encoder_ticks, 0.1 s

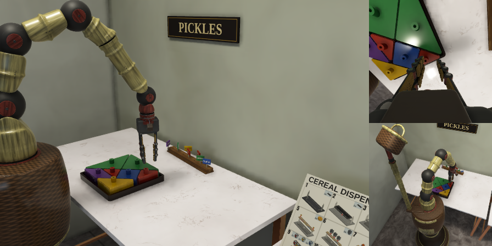R joints 27 14 46 87 0 32 -77, 505 -240 126, 0 0 -100, 76 -65 0, 36. Torso joints 329. Base. Camera -617 -1189 757, 79 53 -31, 56 -83 -1
2358,2210,2573,3039,2053,2414,1172,36,329,0,0,2048

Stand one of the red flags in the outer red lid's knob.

2364,2213,2573,3036,2056,2415,1164,36,329,0,0,2048
